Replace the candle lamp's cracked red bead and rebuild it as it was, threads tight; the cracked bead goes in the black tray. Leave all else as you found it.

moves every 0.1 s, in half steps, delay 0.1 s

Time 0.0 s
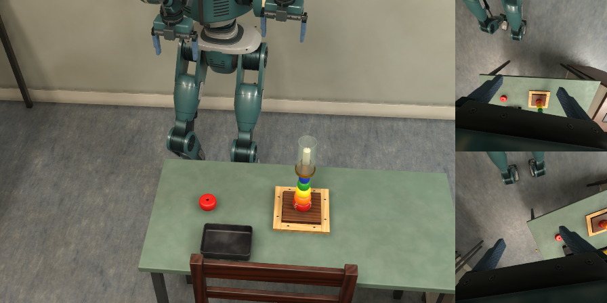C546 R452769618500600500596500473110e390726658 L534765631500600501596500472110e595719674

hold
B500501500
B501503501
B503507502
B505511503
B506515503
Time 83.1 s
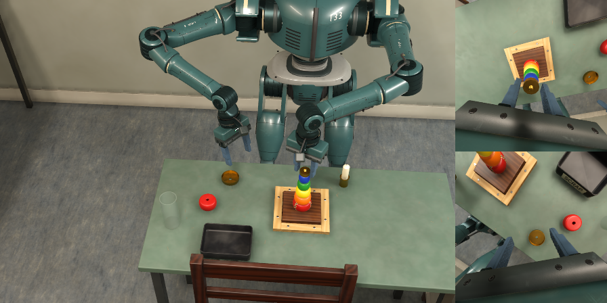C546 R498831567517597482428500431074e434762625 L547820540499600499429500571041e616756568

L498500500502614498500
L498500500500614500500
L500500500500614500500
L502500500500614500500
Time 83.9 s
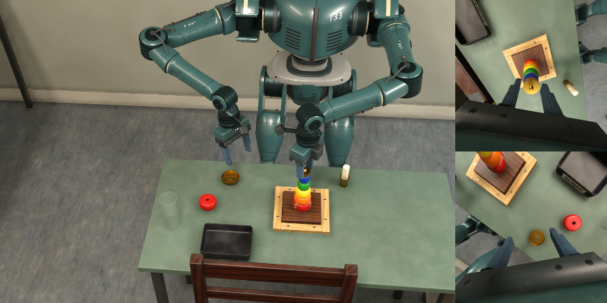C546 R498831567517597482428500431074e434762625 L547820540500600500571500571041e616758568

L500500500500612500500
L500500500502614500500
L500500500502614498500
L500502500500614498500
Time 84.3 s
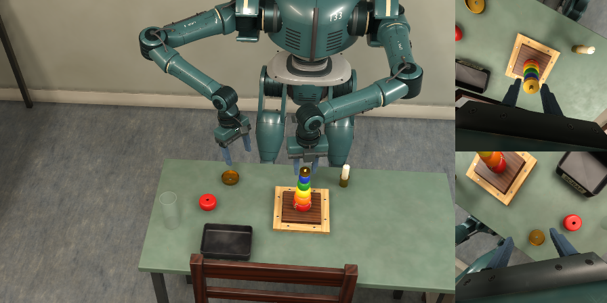C546 R498831567517597482428500431074e434762625 L547820540500600501599500485041e615758568

L500502500500606500500
L500500500500568500500
hold
L500500500500504500500
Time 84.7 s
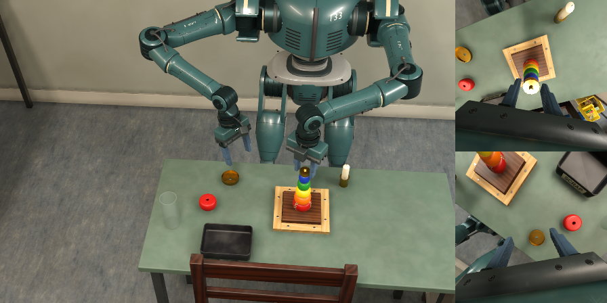C546 R498831567517597482428500431074e434762625 L547821540500600500579500439041e616759568

hold
hold
L500500500500452500484
L500500500500406500500e502492502
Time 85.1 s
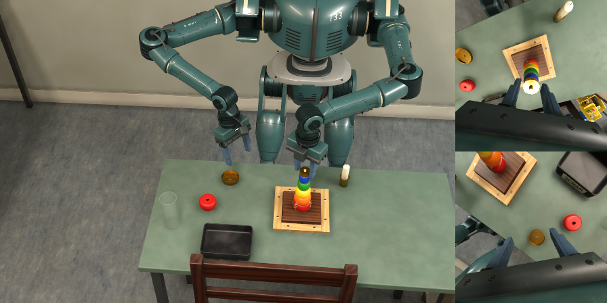C546 R498831567517597482428500431074e434762625 L547821540500600500586500449038e616759568

L500500500500388500500
L500498500500388500500
L500498500498388500500
L500498500498386502500
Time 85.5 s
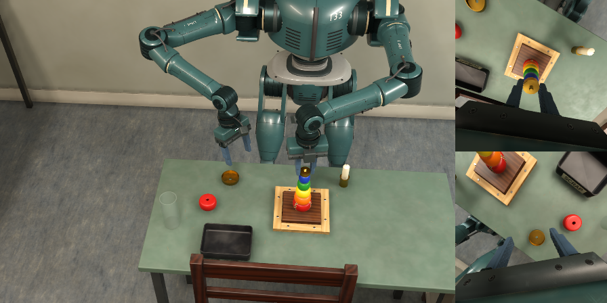C546 R498831567517597482428500431074e434762625 L547821540500600501596500528031e615757568

L500498500498384502490
L500498500498386502500
L500498500498388502500
L500498500498386502500
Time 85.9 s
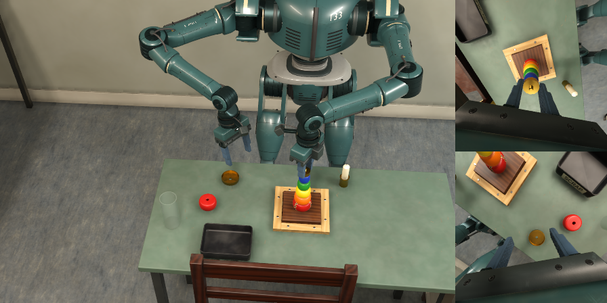C546 R498831567517597482428500431074e434762625 L547821540500600501543500590031e616757568

L500498500498386500500
L500498500498386500500e498488500
L500498498498386500500
L500498498498386500500
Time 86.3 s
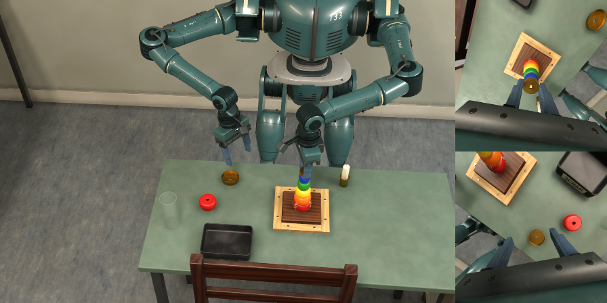C546 R498831567517597482428500431074e434762625 L547821540500600501462499593031e616756568

L500498498498386500500
L500498498498386500500
L500498498498386500500
L500498498498386500500
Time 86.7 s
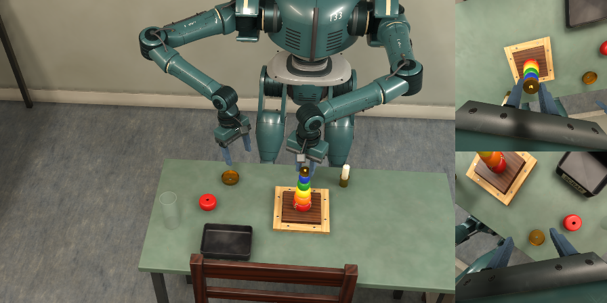C546 R498831567517597482428500431074e434762625 L547820540500600501406499534031e616755568

L500498498498386500500
L500498498498386500500
L500498498498386500500
L500498498498386500500
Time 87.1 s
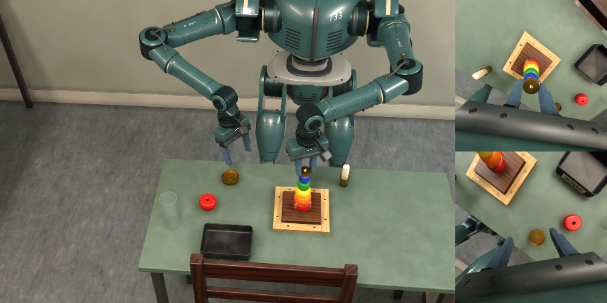C546 R498831567517597482428500431074e434762625 L547820540500600500411500453031e615755568

L500496498498386500500
L500496498498386500500
L500496500498386500500
L500498500500394500500e498486502
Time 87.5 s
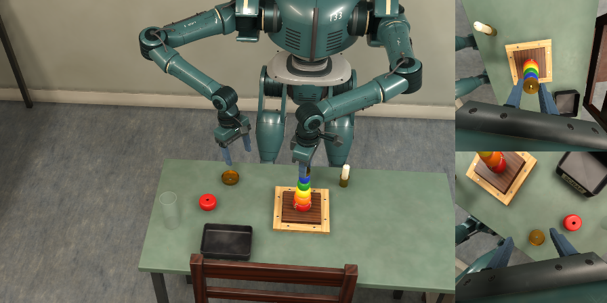C546 R498831567517597482428500431074e434762625 L547820540500600500465500406031e615754568

L500500500500432500500
L500500500500474500500
hold
hold
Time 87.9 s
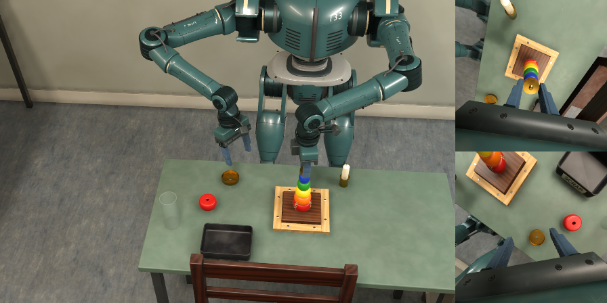C546 R498831567517597482428500431074e434762625 L547820540500600500506500400031e615752568

R509486493496494496478 L500478502500508500500
R522470483491488491500 L502458500500516500500
R541456469486478481500 L506444497500522500500
R560450457481470476500 L515444494500524500500
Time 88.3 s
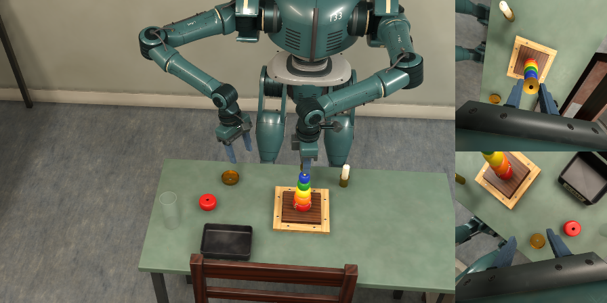C546 R503826563525594478434500425052e434762625 L547813539500600500496500400031e616749569

R577456447479464470500 L540462483500528500500
R588466442478462466500 L567488470500532500500
R592480438480464466500 L588512460502540500500
R590490438484466468500 L598528455502546498500
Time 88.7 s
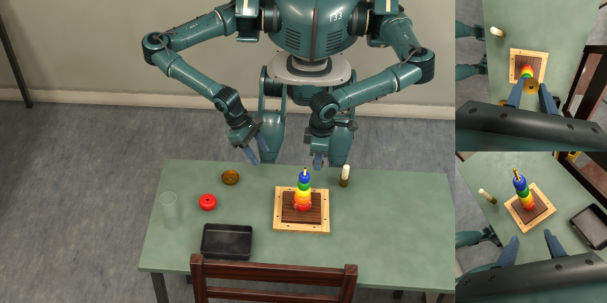C546 R520818551552582475457500410052e438765617 L560809534500600500472500404031e626747569

R586498444489468469500 L596550455500552498500
R579502453491474473500e547536449 L586570460500554500500
R561508467492484483500 L569590468500554500500
R542512483495492492500 L554602476500552500500
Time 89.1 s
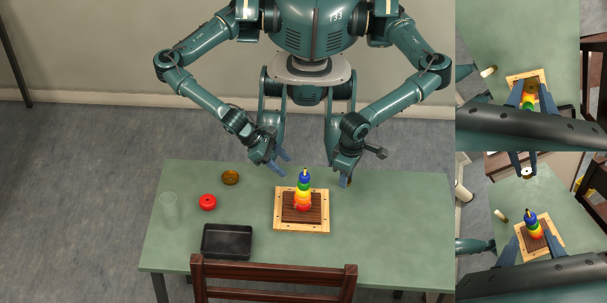C546 R537819541570569482475500403052e448772606 L578823525500600500438500422031e637755570

R521510494 L536610484500548498500
L527614487498544498500
L519614490498540500500
L515606492500536500500
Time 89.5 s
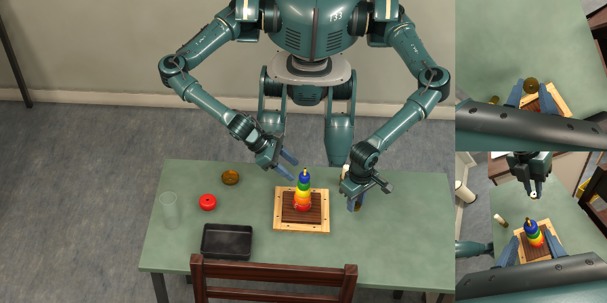C546 R540820540571568482476500403052e450774605 L584844523501600500418500443031e637765571

L509584495500524500500
L504556498
L502528500498504500500
hold
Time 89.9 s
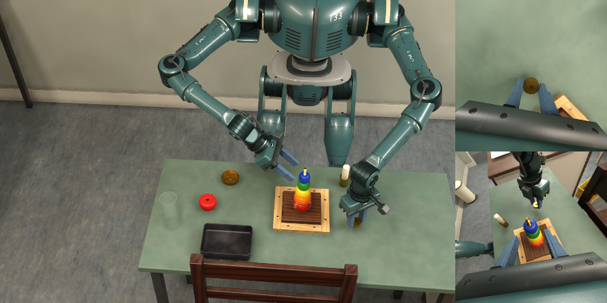C546 R539820540571568482476500403052e450774605 L586861522500600499410500456031e634776571

L498498500500500500500
hold
R502500500 L500500500
R510506497 L500512500
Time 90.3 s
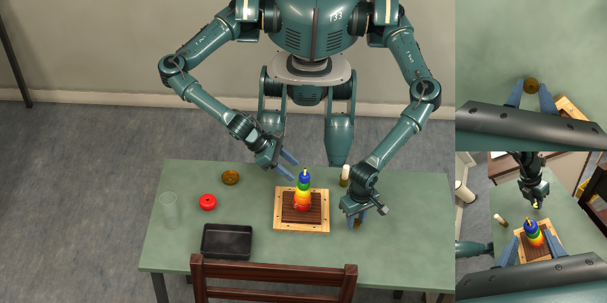C546 R539820540571568482476500403052e450774605 L586861522500600499410500456031e634775571

R521510494 L500526498
R533516490 L500528498
R537518490 L502520500
R531516493 L500510500
